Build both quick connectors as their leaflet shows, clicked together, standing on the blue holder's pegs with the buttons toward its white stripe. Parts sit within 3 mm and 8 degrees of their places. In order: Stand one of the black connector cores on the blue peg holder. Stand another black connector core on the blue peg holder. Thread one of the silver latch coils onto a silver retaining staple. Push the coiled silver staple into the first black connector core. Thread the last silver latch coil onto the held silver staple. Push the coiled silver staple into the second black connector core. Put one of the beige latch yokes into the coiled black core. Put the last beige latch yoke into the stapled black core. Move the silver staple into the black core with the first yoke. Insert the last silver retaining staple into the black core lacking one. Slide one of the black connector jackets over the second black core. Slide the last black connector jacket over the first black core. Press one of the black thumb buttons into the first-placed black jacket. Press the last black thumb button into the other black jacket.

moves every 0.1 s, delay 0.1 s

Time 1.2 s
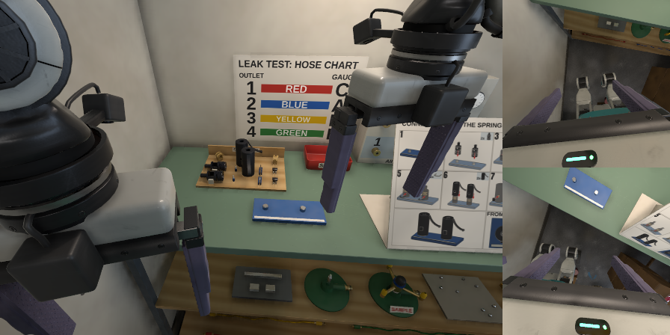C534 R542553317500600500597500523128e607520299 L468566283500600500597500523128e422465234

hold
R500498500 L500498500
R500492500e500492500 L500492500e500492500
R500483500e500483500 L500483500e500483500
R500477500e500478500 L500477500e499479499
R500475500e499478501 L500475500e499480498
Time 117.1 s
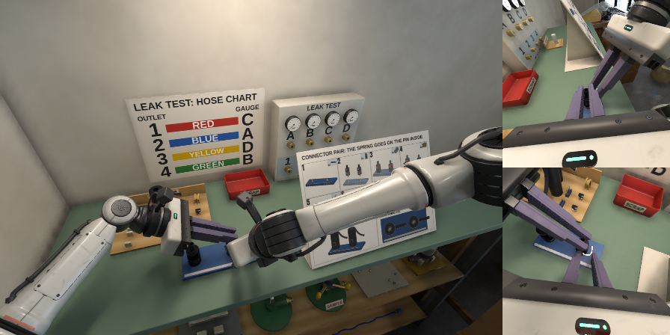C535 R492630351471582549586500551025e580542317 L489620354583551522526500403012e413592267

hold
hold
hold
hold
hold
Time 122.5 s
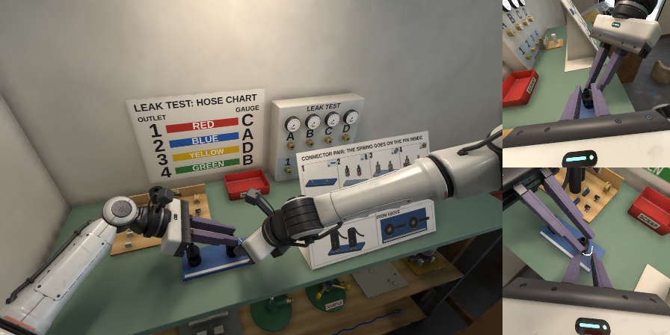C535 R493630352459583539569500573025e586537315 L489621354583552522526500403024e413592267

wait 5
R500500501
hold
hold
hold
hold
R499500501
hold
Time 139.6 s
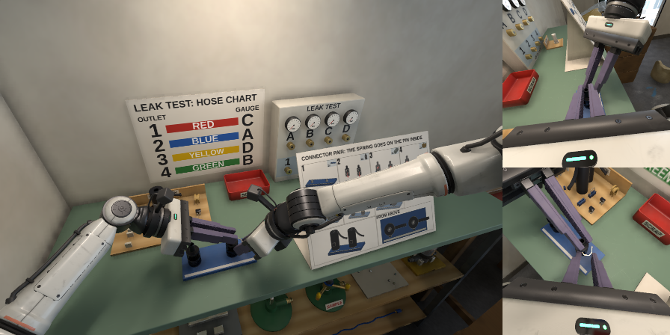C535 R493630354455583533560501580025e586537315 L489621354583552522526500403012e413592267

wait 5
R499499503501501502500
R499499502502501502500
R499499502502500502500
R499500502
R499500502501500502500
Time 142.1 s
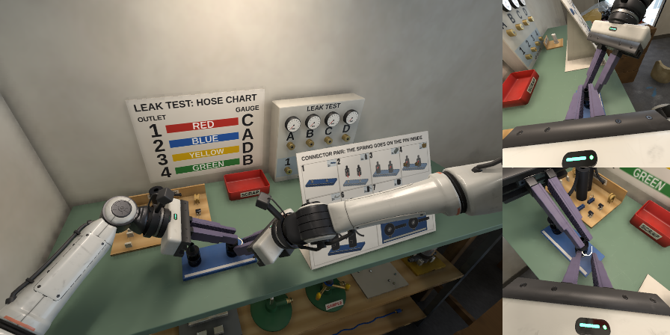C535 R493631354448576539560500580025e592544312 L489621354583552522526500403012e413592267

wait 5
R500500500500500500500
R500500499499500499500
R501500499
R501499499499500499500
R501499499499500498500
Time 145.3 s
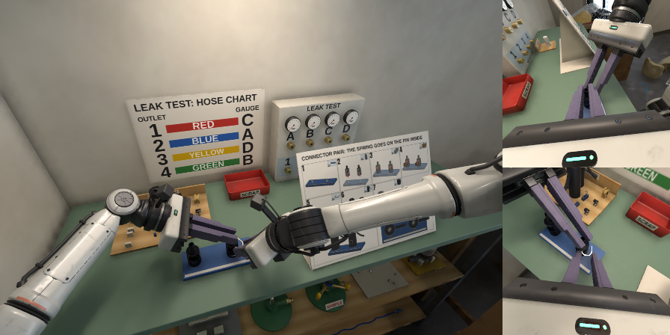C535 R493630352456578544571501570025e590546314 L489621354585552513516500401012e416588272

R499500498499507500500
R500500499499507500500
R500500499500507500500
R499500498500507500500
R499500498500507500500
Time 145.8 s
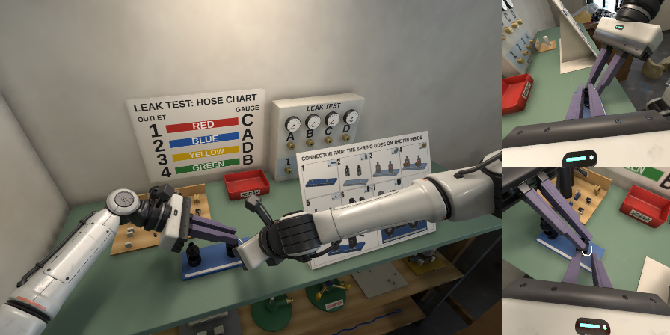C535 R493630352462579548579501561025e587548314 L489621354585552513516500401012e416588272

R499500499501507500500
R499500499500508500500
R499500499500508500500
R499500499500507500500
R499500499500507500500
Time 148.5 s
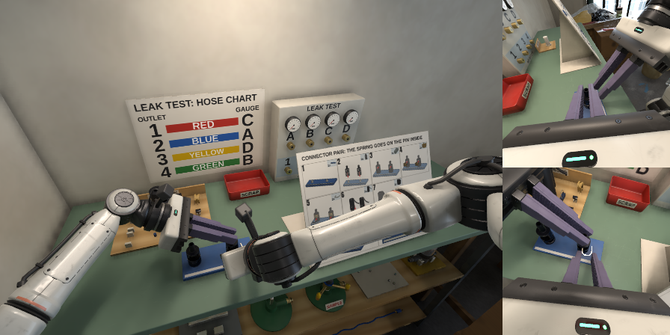C535 R492630347475578557592500539025e579553317 L489621354585552513516500401012e416588272

R503500491
R503500491
R502500491
R502501491
R503501491
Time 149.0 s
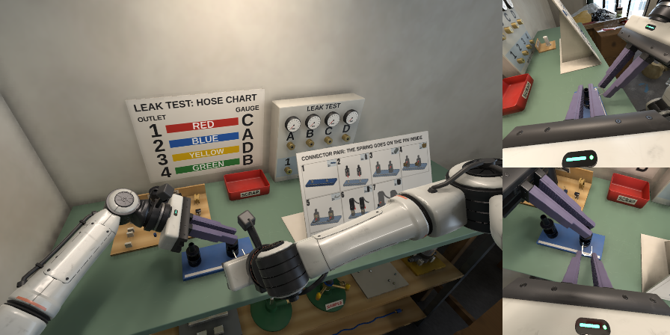C535 R493630343475578557592500539025e580553316 L489621354585552513516500401012e416588272

R502500491
R501500495
hold
R500500500
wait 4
R499500506
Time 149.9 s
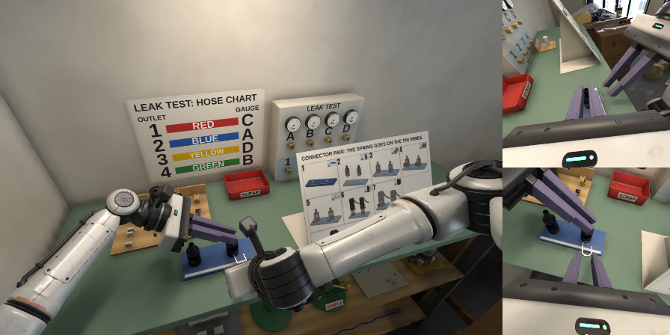C535 R494630340475578557592500539025e581554316 L489621354585552513516500401012e416588272

R497500511
R496500513
R496500512
R497500512
R497500511
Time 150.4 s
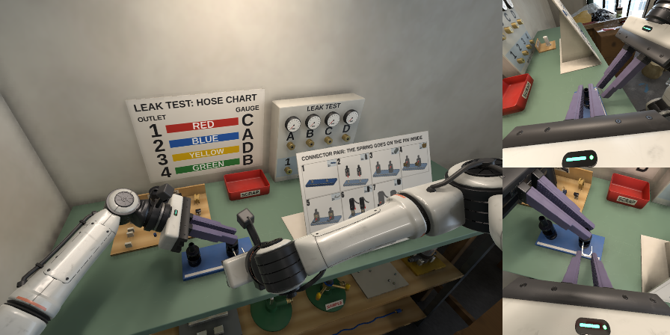C535 R493630345476578557592500539025e580553316 L489621354585552513516500401012e416588272

R497500508
R498500504
R499499503
R500499503
R500500503
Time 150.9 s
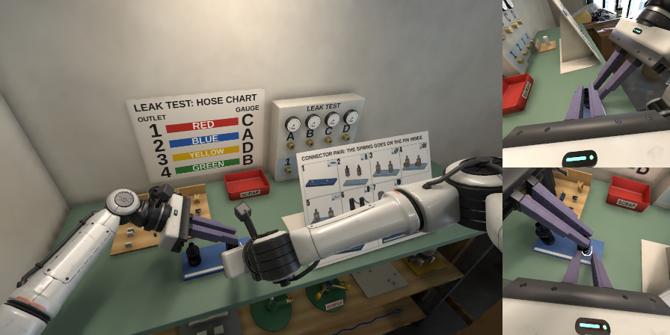C535 R492630349475578557592500539025e579552317 L489621354585552513516500401012e416588272

R499500503
hold
R500500501
hold
hold
hold
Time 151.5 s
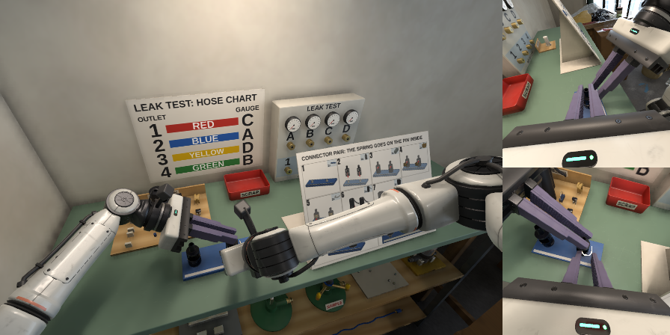C535 R492630350475578557592500539025e579552317 L489621354585552513516500401012e416588272

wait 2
R500500500500501500500
R500500500500502500500
R500500501500501500500
R500500501499499500500
R501500501499497500500
R501499501499496500500
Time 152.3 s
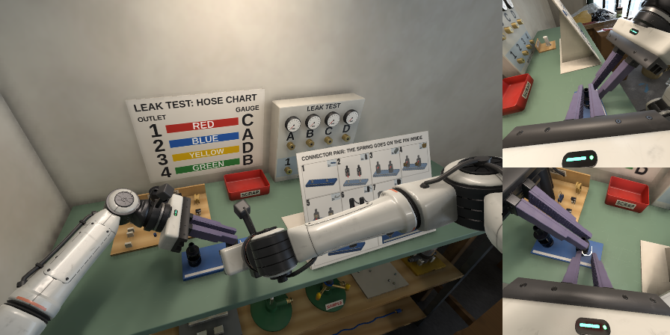C535 R492630350476579557592501539025e579552317 L489621354585552513516500401012e416588272

R501500501498497499500
R500500501498497499500
hold
hold
hold
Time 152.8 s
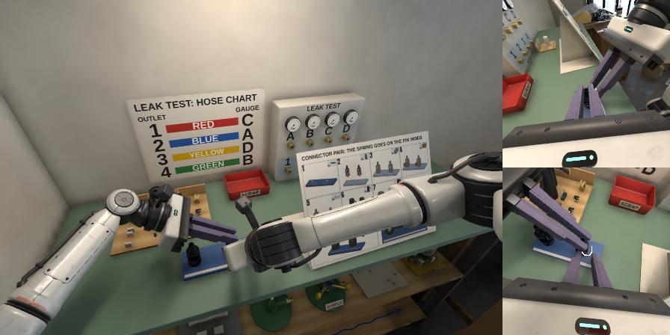C535 R492630351474580553590501543025e581551316 L489621354585551513516500401012e416588272

hold
hold
R501500500501497500500
R501500500501494500500
R501500501500494501500
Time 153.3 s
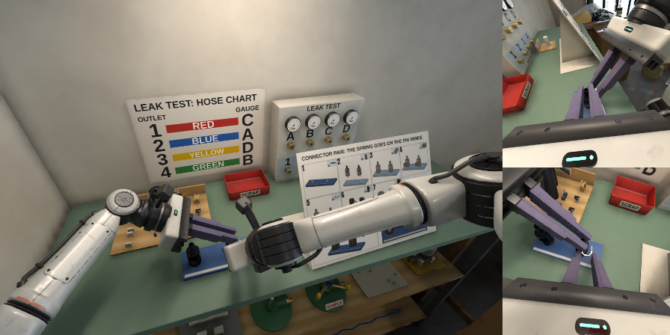C535 R492630351472580553589500546025e582550316 L489621354585551513516500401012e416588272

R501500501500494501500
R501500501500493500500
R501500501500493500500
R500500501500494500500
R500500501500494500500
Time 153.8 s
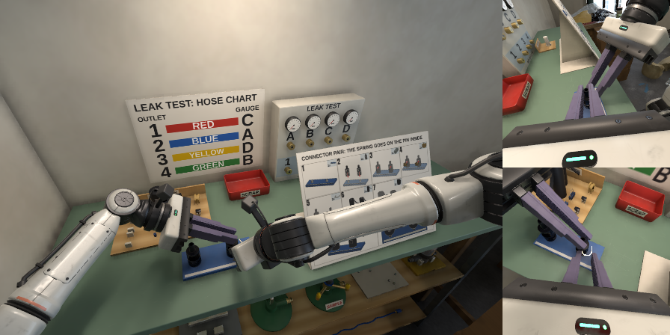C535 R492630351466580550583501556025e586549315 L489621354585552513516500401012e416588272

R501500501500493500500
R501500501500493500500
R501500502500493500500
R500500502500494500500e504493499
R500500501500494500500
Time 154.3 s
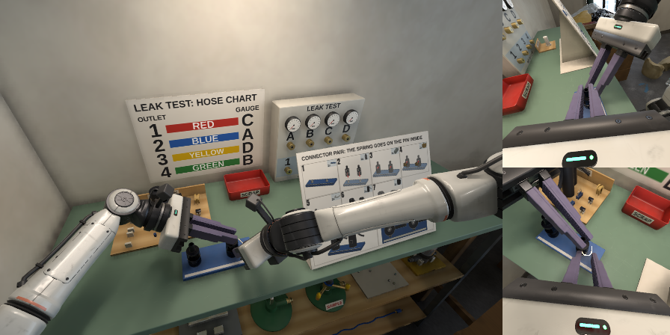C535 R493630352459579545574501567025e589546314 L489621354585552513516500401012e416588272

R501500501500493500500
R501500501500493500500
R500500501500495500500
R500500501500497500500
hold
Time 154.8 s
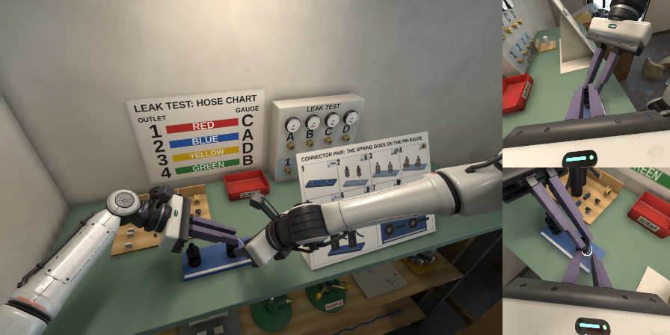C535 R493631352454579540567501574025e590545313 L489621354585552513516500401012e416588272

hold
hold
hold
hold
hold
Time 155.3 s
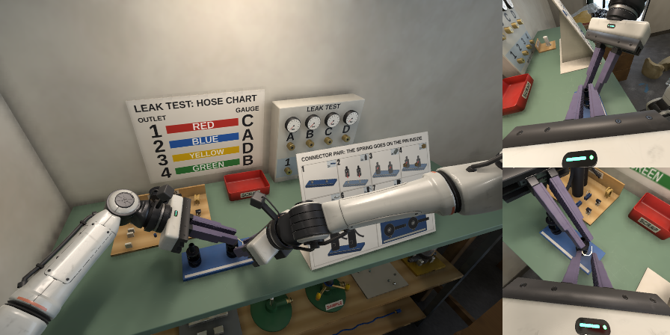C535 R493631353454579540566501575025e591544313 L489621354585551513516500401012e416588272

hold
R500500501
hold
hold
hold
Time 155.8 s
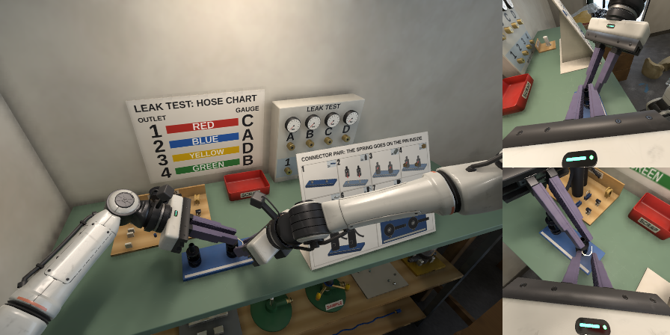C535 R493631353454579540566501575025e590544313 L489621354585552513516500401012e416588272

hold
hold
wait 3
R500501501
hold
hold
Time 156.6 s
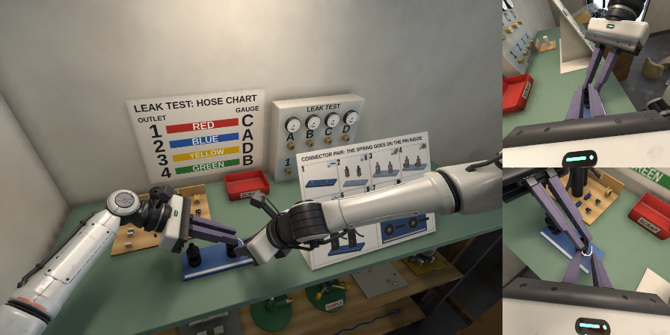C535 R493631353454579540566501575025e590544313 L489621354585552513516500401012e416588272

R501500500
hold
hold
hold
hold
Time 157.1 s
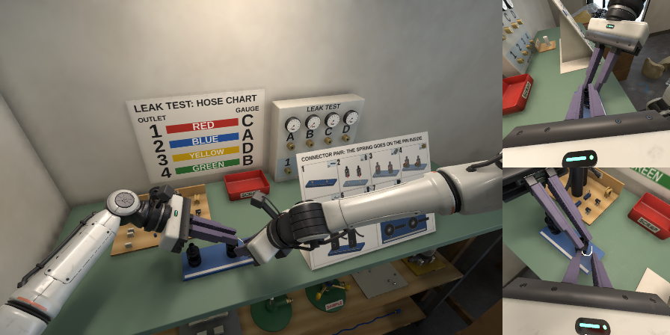C535 R493631353454579540566501575025e591544313 L489621354585552513516500401012e416588272

hold
hold
hold
hold
hold
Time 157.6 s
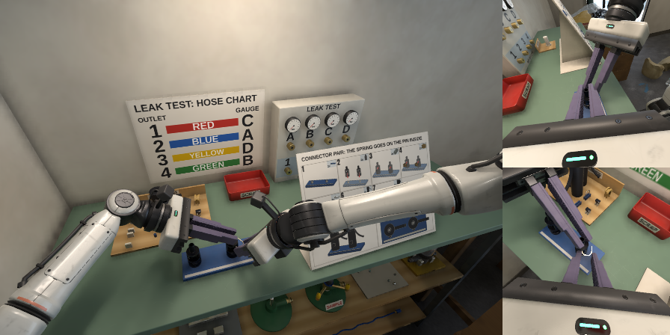C535 R493631353454579540566501575025e591544313 L489621354585552513516500401012e416588272

hold
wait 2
R499500501
hold
R500500501
hold
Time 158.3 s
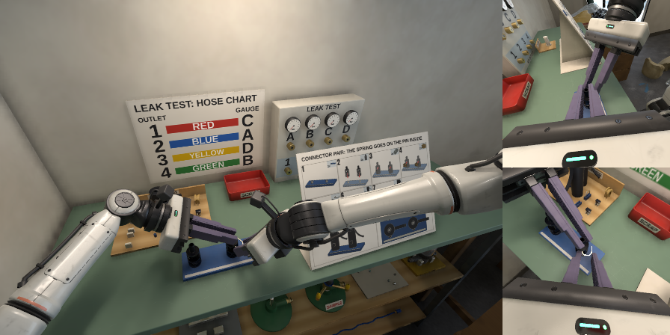C535 R493631353454579539566501575025e590544313 L489621354585552513516500401012e416588272

hold
L500500500500500500500
hold
R500500501
hold
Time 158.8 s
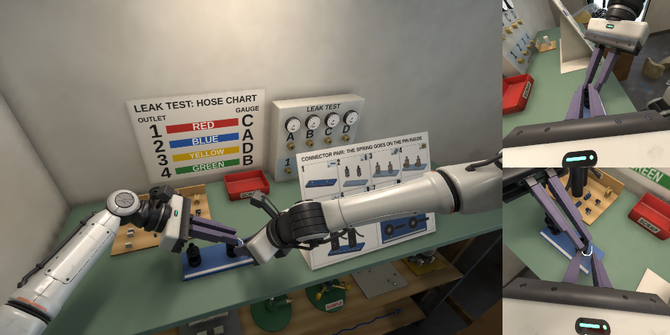C535 R493631353454579539566501575025e590544313 L489621354585552514516500401012e416588272

hold
hold
R501500500 L500500499
hold
R500500499
R500500499
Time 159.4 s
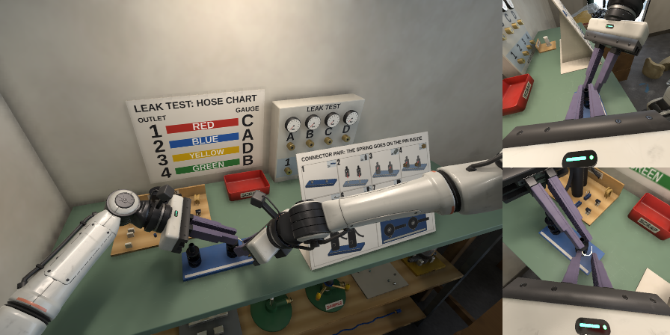C535 R493631353454579539566501575025e591544313 L489621354585551514516500401012e416589271

hold
R500500499
hold
hold
hold
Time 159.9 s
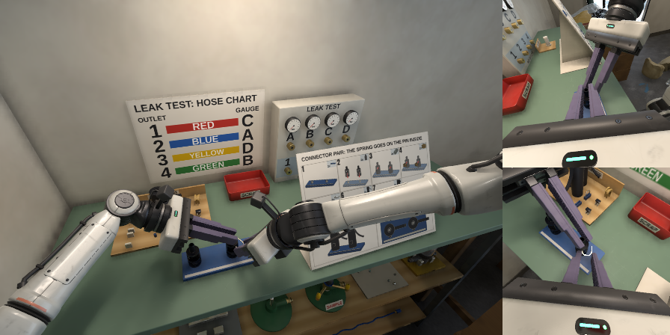C535 R493631353454579540566501575025e591544313 L489621354585551514516500401012e416589271

hold
hold
R500500499
R501501499
hold
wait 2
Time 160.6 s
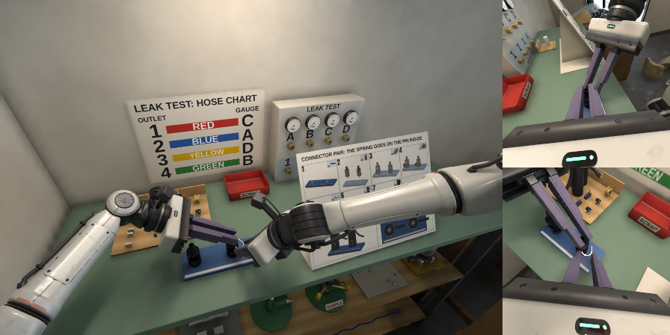C535 R493631353454579540566501575025e591544313 L489621354585552514516500401012e416589271

hold
hold
hold
hold
R499499500
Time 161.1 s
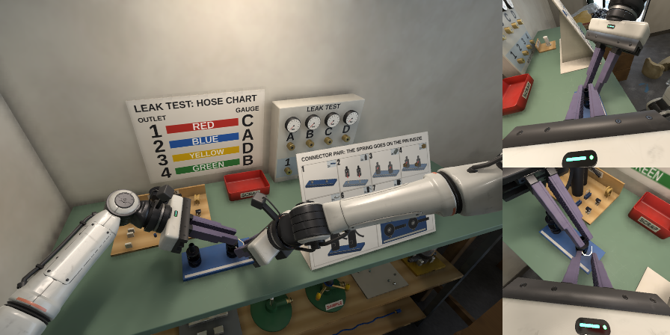C535 R493631353454579540566501575025e591544313 L489621354585552514516500401012e416589271

hold
hold
hold
hold
hold
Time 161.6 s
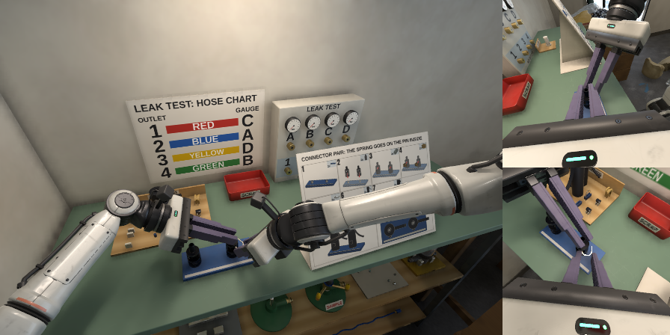C535 R493631353454579540566501575025e591544313 L489621354585552514516500401012e416589271

hold
hold
R500500500500503500500
R499500499500506500500
R499500498501507500500
R500501499501507500500
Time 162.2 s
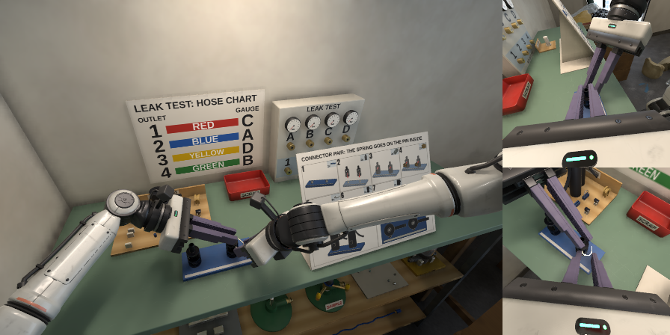C535 R493631352456579542570501571025e590546314 L489621354585552514516500401012e416589271

R499500499500507500500
R499500498500507500500
R499500498500508500500
R498500499500508501500
R498500498500508500500
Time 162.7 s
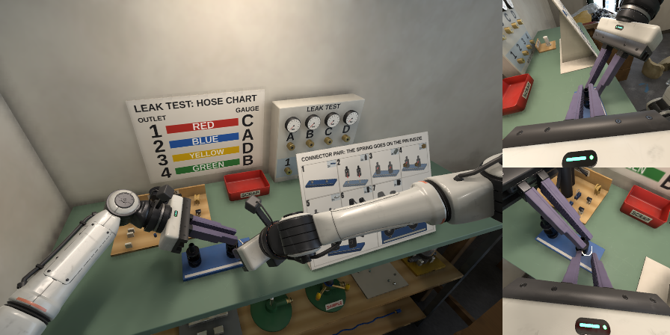C535 R493631352463579549580501560025e587549314 L489621354585552514516500401012e416589271

R499500498501508500500
R499500499500509500500
R499500499500509500500
R499500498500508500500
R499500498500507500500
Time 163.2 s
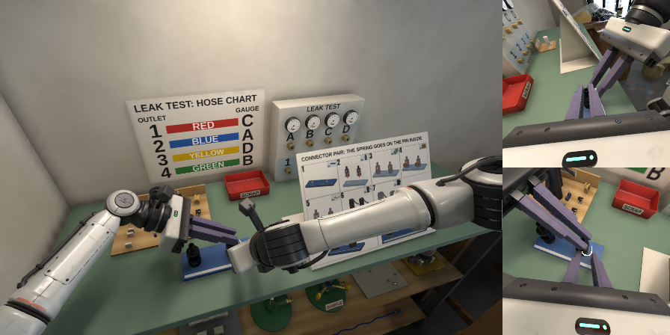C535 R492631351471579554588501547025e582552316 L489621354585552514516500401012e416589271

R499500499500506500500
R499500500500504500500
R499500500500502500500
R500500501
hold
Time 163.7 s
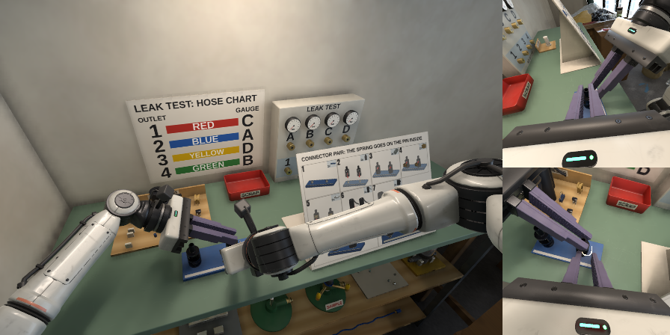C535 R491631350475579556592501539025e579553317 L489621354585552514516500401012e416589271

hold
hold
hold
hold
R500501499500501500500
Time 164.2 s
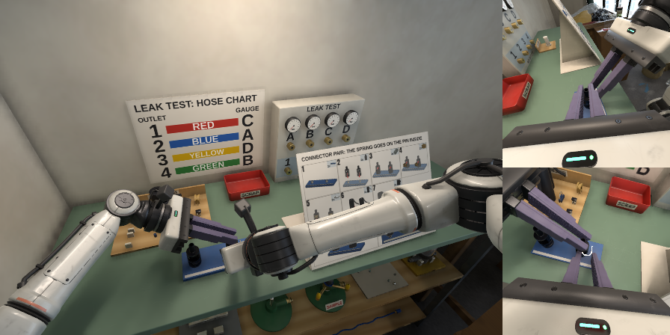C535 R491631351475579556592501539025e579553316 L489621354585552514516500401012e416589271

R499501499499502499500
R499500500499502499500
R500499500499502500500
R500500500499501500500
hold
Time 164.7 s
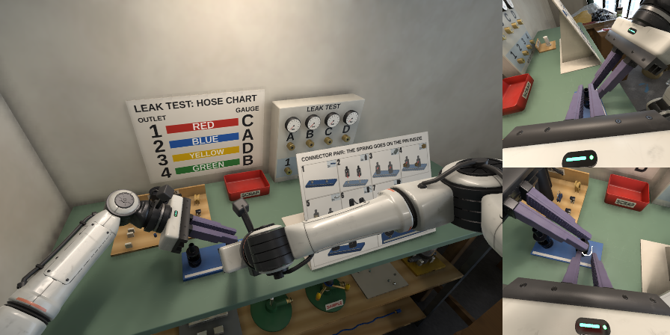C535 R491631350478580556593501536025e578553317 L489621354585552514516500401012e416589271

hold
hold
hold
R500500500500497500500
R501499501500494500500
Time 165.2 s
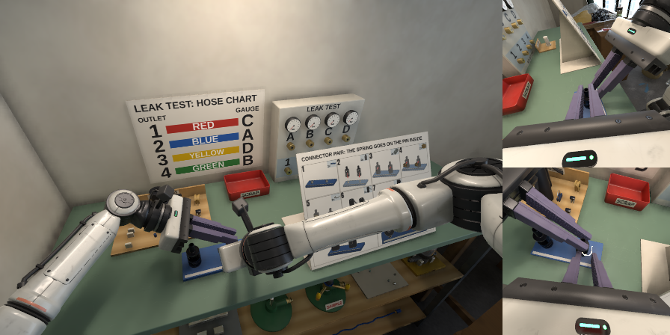C535 R491631350477580555593500538025e578553317 L489621354585551514516500401012e416589271

R502499501500492500500
R502500501500491500500
R502500501500491500500
R502500501500491500500
R501500501500491500500
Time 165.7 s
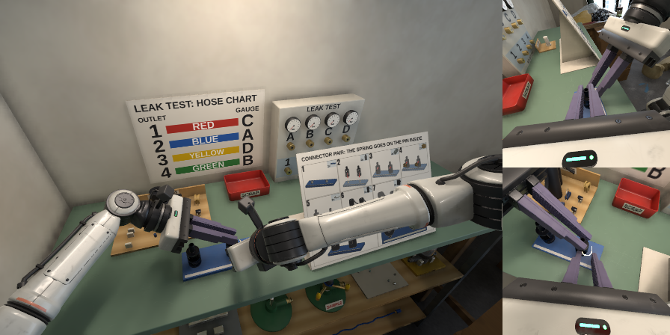C535 R492631351468580551585500553025e584551315 L489621354585552514516500401012e416589271

R501500501500491500500
R501500501500491500500
R501500502500492500500
R501500502500492500500
R501500502499491500500
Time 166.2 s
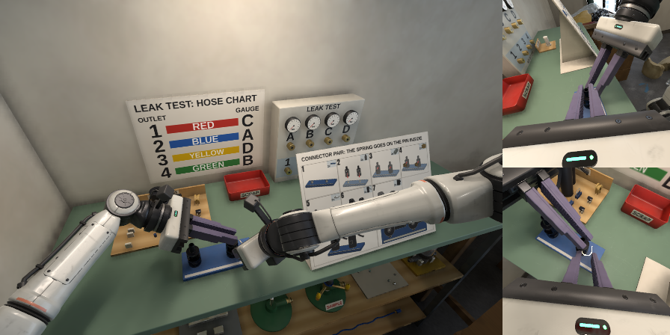C535 R493631352461580546576500565025e588549314 L489621354585552514516500401012e416589271

R501500502499491500500e504491499
R501500502500492500500
R501500502500492500500
R500500502500493500500
R500500501500496500500
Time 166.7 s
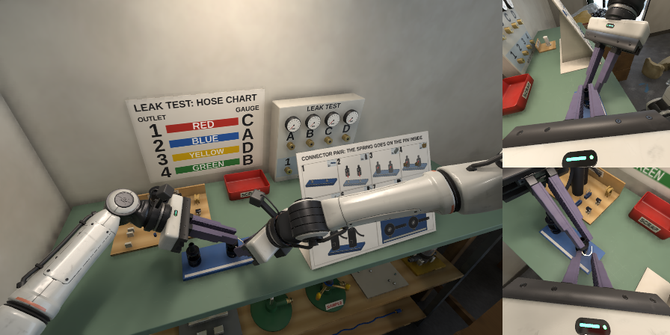C535 R493630353454580538565501576025e591544313 L489621354585552514516500401012e416588271

hold
hold
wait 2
R500501497501504501500
R501501495501507501500
R501500494501509501500
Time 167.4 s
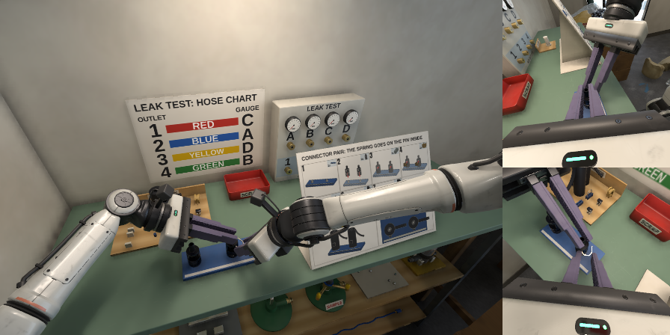C535 R493631352454580539566501575025e591546313 L489621354585552514516500401012e416588271

R500500494501510501500
R500499494501510501500
R500499494501509501500
R500501493501509500500
R500500493500510500500
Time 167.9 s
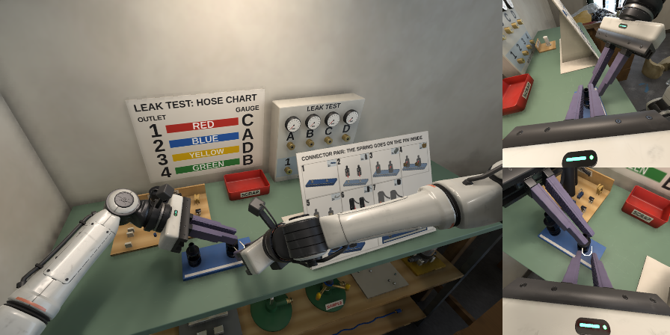C535 R494630349461578548578501562025e589551313 L489621354585552514516500401012e416588271

R500500493500510500500
R500500493500509500500
R500500493500509500500
R500500493500509500500
R500500494500509500500e487503504
